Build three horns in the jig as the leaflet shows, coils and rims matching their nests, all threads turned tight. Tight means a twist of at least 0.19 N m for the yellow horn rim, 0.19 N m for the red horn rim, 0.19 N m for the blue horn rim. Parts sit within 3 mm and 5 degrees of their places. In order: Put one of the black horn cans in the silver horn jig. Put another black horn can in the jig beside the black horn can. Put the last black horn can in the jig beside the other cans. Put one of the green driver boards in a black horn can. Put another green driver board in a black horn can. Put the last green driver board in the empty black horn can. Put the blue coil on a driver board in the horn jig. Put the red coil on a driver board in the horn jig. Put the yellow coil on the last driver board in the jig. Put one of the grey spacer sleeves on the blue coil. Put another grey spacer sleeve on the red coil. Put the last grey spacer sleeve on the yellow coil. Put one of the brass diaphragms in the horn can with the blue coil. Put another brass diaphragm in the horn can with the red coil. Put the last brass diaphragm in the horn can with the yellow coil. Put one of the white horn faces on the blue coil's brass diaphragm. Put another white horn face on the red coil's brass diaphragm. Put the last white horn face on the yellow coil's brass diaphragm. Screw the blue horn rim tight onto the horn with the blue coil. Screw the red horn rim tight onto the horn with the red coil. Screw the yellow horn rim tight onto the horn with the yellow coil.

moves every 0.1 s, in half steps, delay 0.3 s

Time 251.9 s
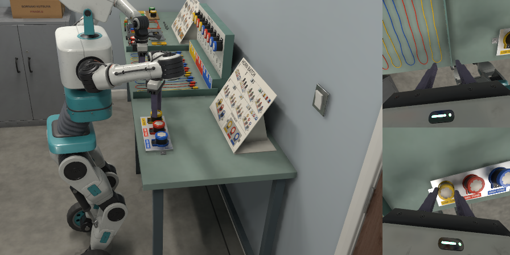C529 R468717660500600500471500404053e487630590 L444700729500600500520500402060e394612782

R500502500500522500500
hold
hold
hold
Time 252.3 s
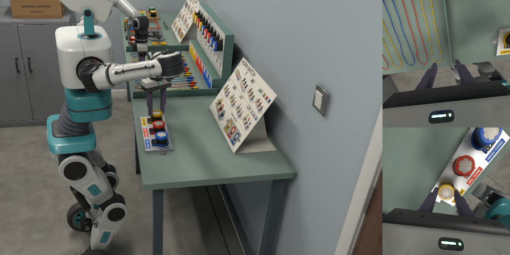C529 R468717660500600499418500443053e486629591 L444700729500600500520500402060e394612782

R498498501500492500500e498492501
R500500500500454500500e500498497
R500500500500412500500
R500500500500394500500
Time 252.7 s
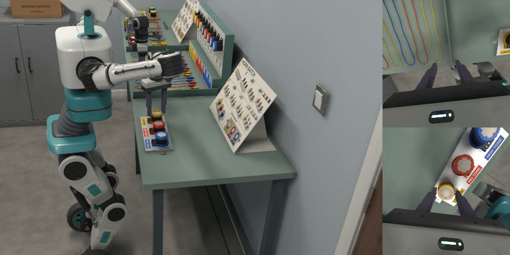C529 R468717660500600499417500444061e486629591 L444700729500600500520500402060e394612782

R500500500501390502500e502510496
R500500500500388500500
R500500500500390500500
R500500500500390500500
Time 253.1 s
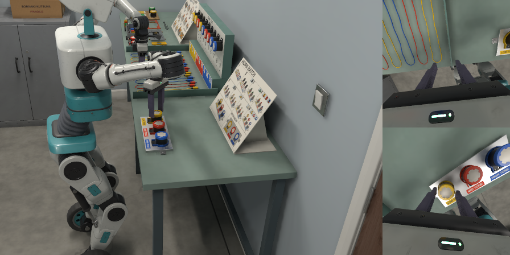C529 R468717660500600500458500409061e487630590 L444700729500600500520500402060e394612782

R500500500500390500500e500504497
R500500500500388500500
R500500500500388500500
R500500500500390500500
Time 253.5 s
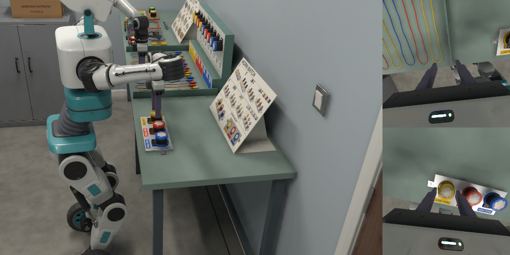C529 R468717660500600500539500408061e487633589 L444700729500600500520500402060e394612782

R500500500500390500500e501506502
R500500500500390500500
R500500500500390500500
R500500500500388500500e502506499
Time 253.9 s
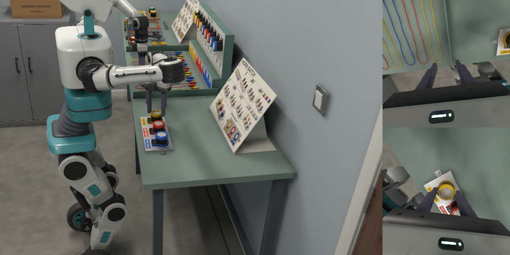C529 R468717660500600500594500467061e488635589 L444700729500600500520500402060e394612782

R502500499500388500500
R500500500500390500500
R500500500500398500500e500502500
R501500502500436500500
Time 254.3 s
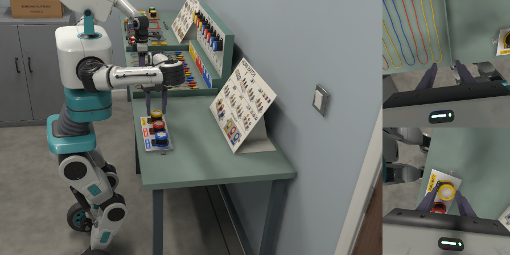C529 R468717660500600500588500548061e488636589 L444700729500600500520500402060e394612782

R500500500502476499500
R500500500
hold
R500500500498502501486
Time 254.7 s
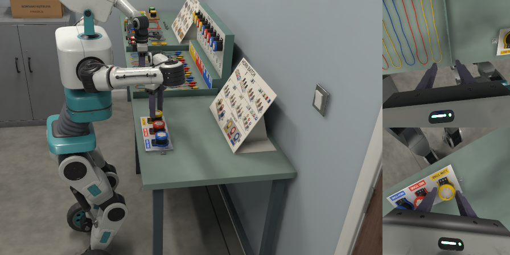C529 R468717660499600500537501593061e488637589 L444700729500600500520500402060e394612782

hold
R500500500500500500500
hold
R500500500500508500500
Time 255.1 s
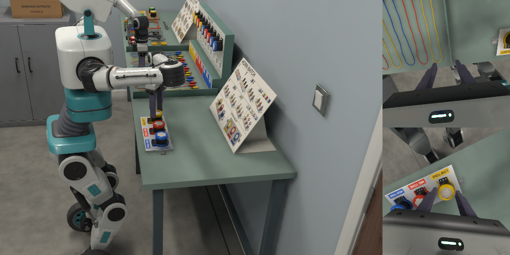C529 R468717660500600500536500593061e488637589 L444700729500600500520500402060e394612782

R500500500500546500493
R500502500500588500500
R500502500500608500500e498490501
R500500500500610500500
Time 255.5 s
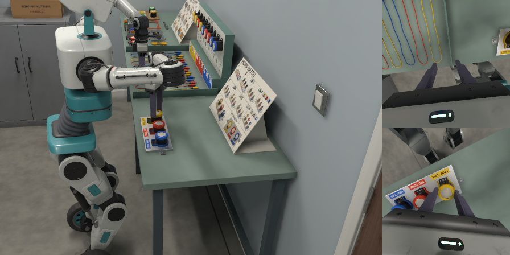C529 R468717660500600500538500593053e488637589 L444700729500600500520500402060e394612782

R500500500499610498500
R500500500499610498500
R500502500500612500500e498490501
R500502500500612500500
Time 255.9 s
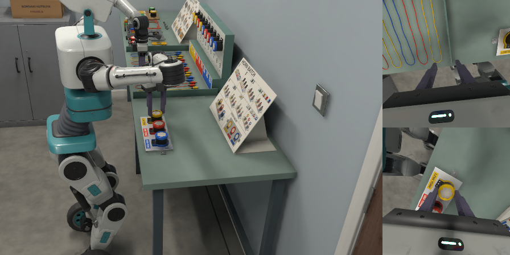C529 R468717660500600500590500544053e488636589 L444700729500600500520500402060e394612782

R500502500500610500500
R499500498500610500500e498490501
R499500498500612500500
R499502498500612500500
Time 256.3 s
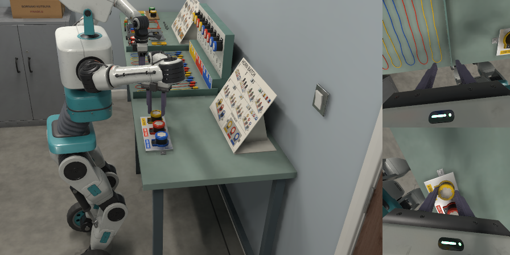C529 R468717660500600500593500462053e488634589 L444700729500600500520500402060e394612782

R500502500498610501500e498488504
R499500498498610501500
R499500498500612500500
R499500498500612500500e497488502
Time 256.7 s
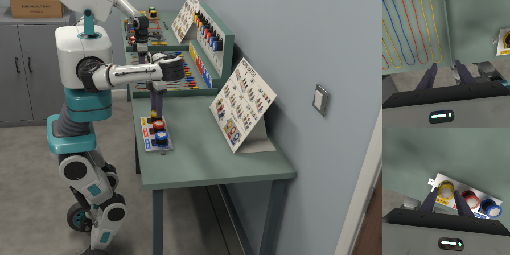C529 R468717660501600500534500406053e487633589 L444700729500600500520500402060e394612782

R500500500500610500500
R498500501500602500510
R498500501500566500508
hold
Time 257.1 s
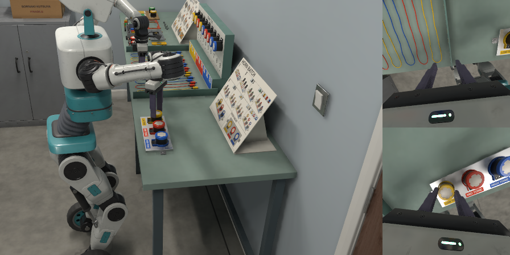C529 R468717660500600500454500411053e487630590 L444700729500600500520500402060e394612782

R500500500
R502500499501492502500
R502500499501454502500e499500496
R500500500500412500500
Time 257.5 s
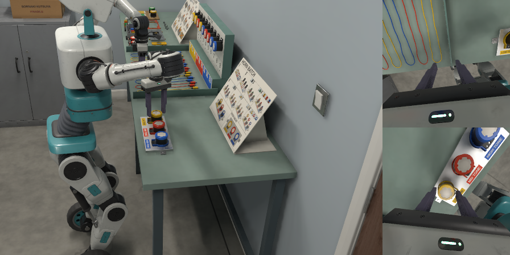C529 R468717660500600500417500444063e486629591 L444700729500600500520500402060e394612782

R500500500500394500500
R500500500500392500500
R500500500500390500500e501506502
R500500500500390500500
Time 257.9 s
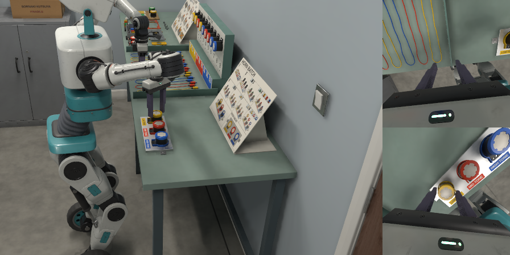C529 R468717660500600500440500420061e486629590 L444700729500600500520500402060e394612782

R501500502500390500500
R500500500500390500500
R500500500500390500500e501506502
R500500500500390500500
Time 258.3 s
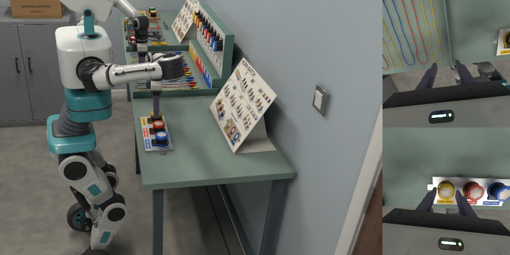C529 R468717660500600500518500402061e487632590 L444700729500600500520500402060e394612782

R500500500500390500500
R500500500500390500500e502506499
R500500500500390500500
R500500500500390500500
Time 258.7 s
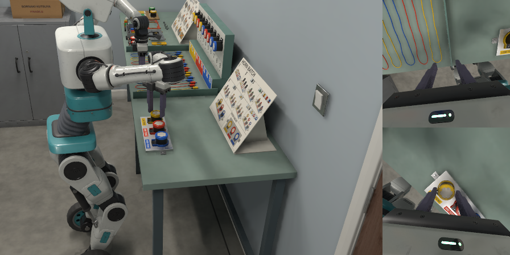C529 R468717660500600500585500447061e488634589 L444700729500600500520500402060e394612782

R500500500500390500500e502506499
R500500500502392499500
R500500500502390499500
R500502500500398500500e500504500
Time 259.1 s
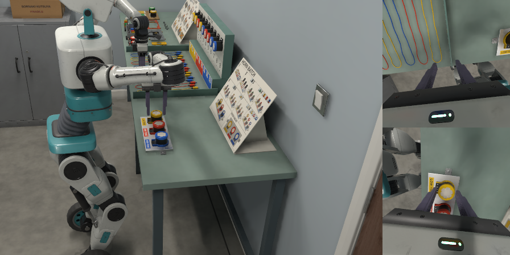C529 R468717660500600500596500527061e488636589 L444700729500600500520500402060e394612782

R500500500500436500500
hold
R500500500500496500500
R500500500500500500486
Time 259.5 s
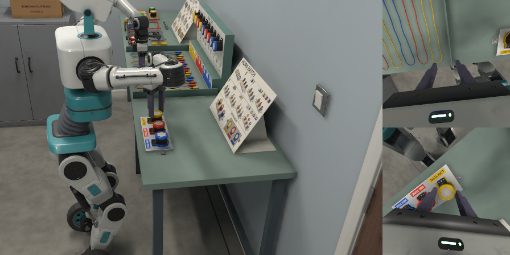C529 R468717660500600500548500588061e488637589 L444700729500600500520500402060e394612782

hold
R500500500
hold
hold
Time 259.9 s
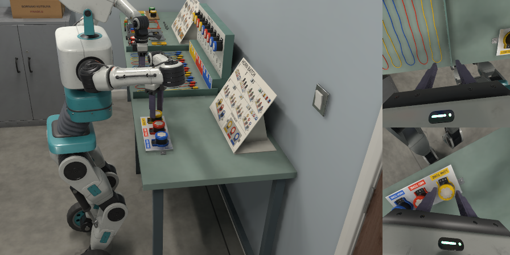C529 R468717660500600500538500592061e488637589 L444700729500600500520500402060e394612782

hold
R500500500500500500493
R500500500500500500504
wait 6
R500500500500544500500
R500500500500588500500
R500500500500602500500
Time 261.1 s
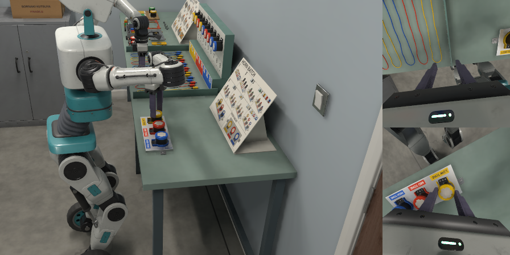C529 R468717660500600500539500592053e488637589 L444700729500600500520500402060e394612782

R500500500500604500500e498488504
R500500500500604500500
R500500500500604500500
R500500500500604500500e500494503
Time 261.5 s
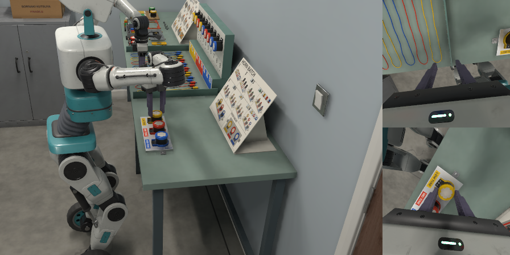C529 R468717660500600500585500553053e488637589 L444700729500600500520500402060e394612782

R500500500500604500500
R500502500500604500500e498490501
R499502498500604500500
R499500498500604500500
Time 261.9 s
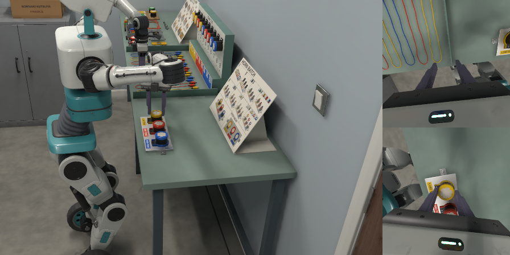C529 R468717660501600500598500478053e488635589 L444700729500600500520500402060e394612782

R499500498500604500500e498490501
R500500500500604503500
R500500500500604503500
R500500500500596500500e498490504
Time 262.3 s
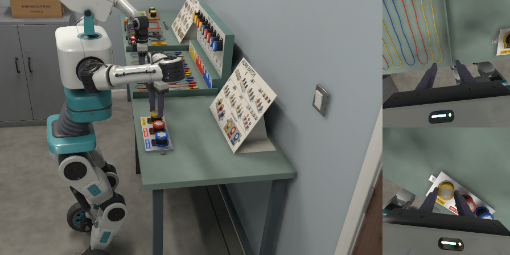C529 R468717660501600500554500416053e487633589 L444700729500600500520500402060e394612782

R497500500500586500500
R498500501500576500500
R498500501500570500500
R498500501500562500500e498492504
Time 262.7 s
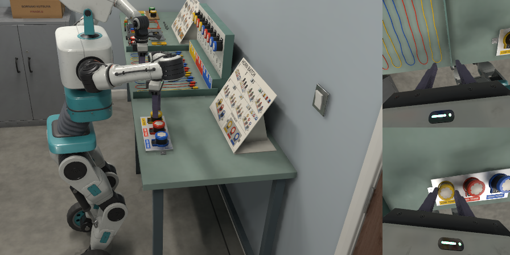C529 R468717660500600500483500401053e487632590 L444700729500600500520500402060e394612782

R500500500500554500500
R500500500500498500500
hold
hold
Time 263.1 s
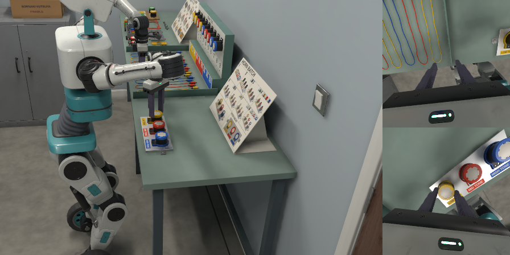C529 R468717660500600499440500420054e487630591 L444700729500600500520500402060e394612782

hold
hold
R500500500500500500510
R500500500500500500509
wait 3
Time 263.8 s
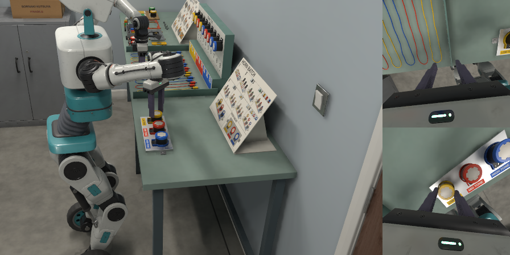C529 R468717660500600500444500417053e487630590 L444700729500600500520500402060e394612782

R500488500
R500474500
R508448497500494500500
R518424494500486500500
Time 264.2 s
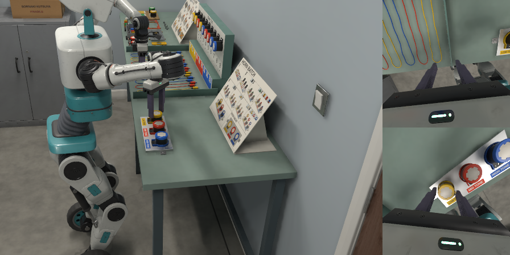C529 R468717660500600500444500417062e487630590 L444700729500600500520500402060e394612782

R535416486500472500500
R553422480500456500500
R557434479500452500500
R553448480498456501500e490492477
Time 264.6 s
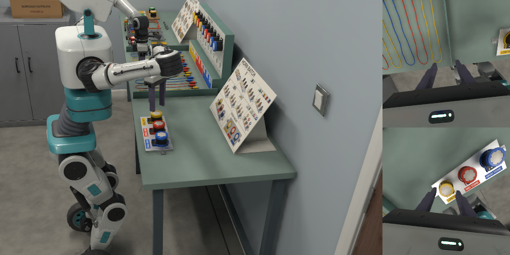C529 R469707659500600500448500415062e485626587 L444700729500600500520500402060e394612782

R541460484498466501500
R532472489499474498500
R520482493499482498500
R512490496500490500500
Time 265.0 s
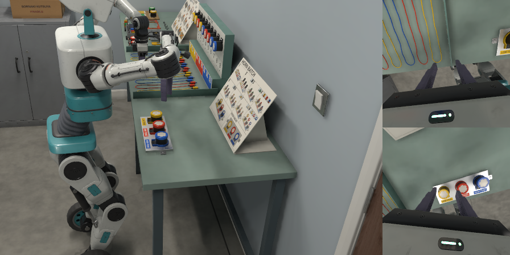C529 R481692655500600500478500402062e482624580 L444700729500600500520500402060e394612782

R506494498
hold
hold
hold
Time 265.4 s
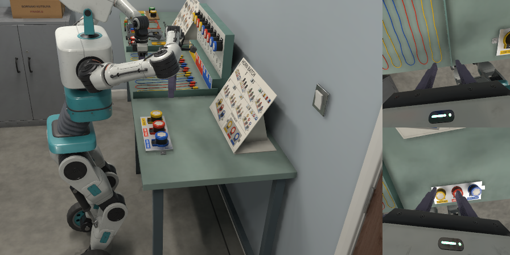C529 R486687653500600500493500400062e481624578 L444700729500600500520500402060e394612782

hold
hold
hold
hold
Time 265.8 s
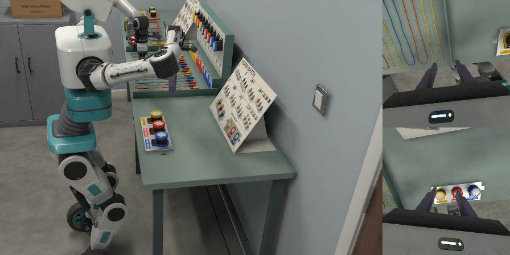C529 R486687653500600500493500400062e481624578 L444700729500600500520500402060e394612782

hold
hold
hold
hold
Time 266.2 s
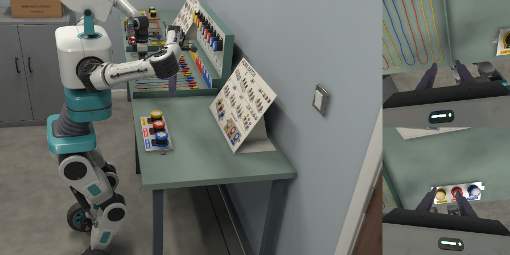C529 R486687653500600500493500400062e481624578 L444700729500600500520500402060e394612782

done
